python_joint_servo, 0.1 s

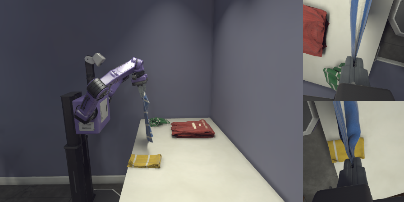R joints 143 39 77 96 -11 -126 11, 440 -146 1218, 17 1 -99, 99 1 17, 3. L joints 145 35 75 97 -12 -121 11, 435 122 1208, 18 1 -98, -98 -1 -18, 3. Torso joints 701. Base. Camera 559 -1463 1456, -4 98 -21, 100 4 -3
right.servo_j([2.494, 0.676, 1.347, 1.669, -0.186, -2.203, 0.184])
right.gripper.move(0.003)
left.servo_j([2.528, 0.617, 1.302, 1.691, -0.206, -2.118, 0.200])
left.gripper.move(0.003)
torso.move(0.701)
base.move(0.000, 0.000, 0.000)

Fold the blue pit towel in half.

right.servo_j([2.617, 0.676, 1.327, 1.697, -0.045, -2.265, 0.256])
right.gripper.move(0.000)
left.servo_j([2.646, 0.633, 1.291, 1.715, -0.063, -2.195, 0.262])
left.gripper.move(0.005)
